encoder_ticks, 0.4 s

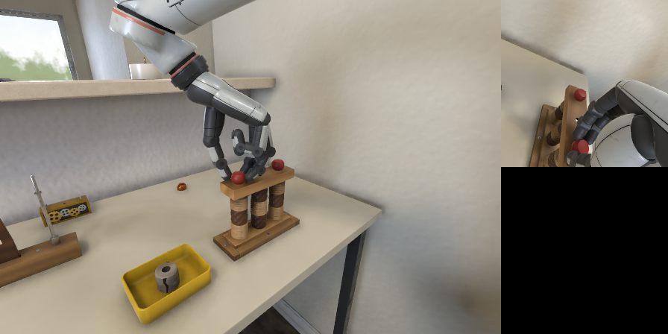R joints -14 14 85 -75 129 79, 549 5 179, 0 1 -100, -38 -92 -1, 21, tips 26 44 176, 34 84 177, 9 89 178, -14 58 88, -30 56 80. Torso joints 347. Base. Camera 186 276 360, 72 -60 -36, -65 -76 -1
1885,2210,3018,1190,3515,2952,21,26,44,176,34,84,177,9,89,178,-14,58,88,-30,56,80,347,0,0,2048

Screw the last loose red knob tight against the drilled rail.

1870,2011,3254,1321,3055,2780,38,20,36,177,34,94,178,9,94,177,-14,58,93,-30,56,83,347,0,0,2048
